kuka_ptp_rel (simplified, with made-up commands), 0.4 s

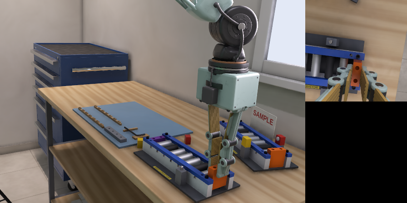R joints 28 71 55 0 52 153, 956 -487 79, 3 -2 -100, -1 -100 2, 17. Torso joints 264. Base. Camera 421 -951 429, 55 79 -27, 83 -56 6

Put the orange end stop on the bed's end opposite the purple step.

PTP_REL {A1 -0.01, A2 0.54, A3 -0.15, A4 0.00, A5 -0.39, A6 0.01}
GRIP(8.0)
